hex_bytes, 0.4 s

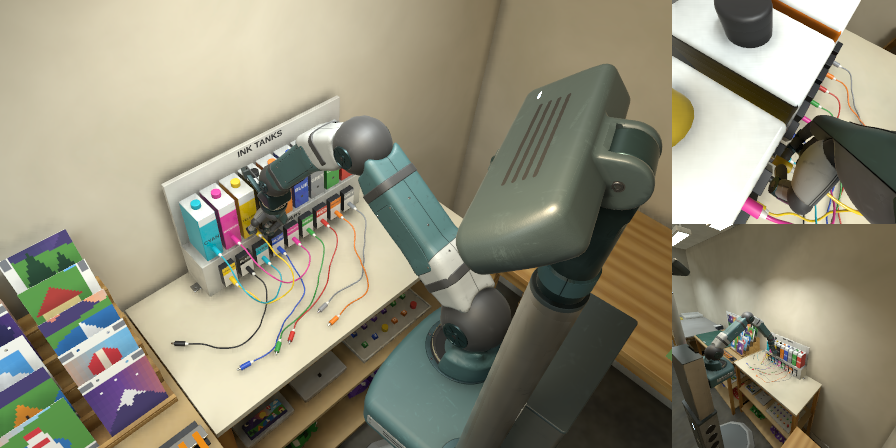R -199 1050 923, -63 75 -19, 59 62 52, 1, tips 18 34 106, 18 56 108, 7 45 62. Base. Camera 1197, 0 74 68, 100 -1 0

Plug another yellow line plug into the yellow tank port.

8387D97E4800800800FFF80481C7F08087EF7F0800800800800800800
